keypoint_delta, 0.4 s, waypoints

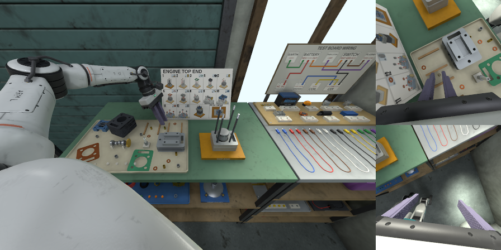R 438 208 25, 0 100 0, 83 0 -56, 128. L -134 443 527, 29 95 -10, -32 0 -95, 22. Base. Head 34 42. Camera 506, 0 67 74, 100 0 0

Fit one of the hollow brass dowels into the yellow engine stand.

R500500500 L499525489516499516495499520 B500500500
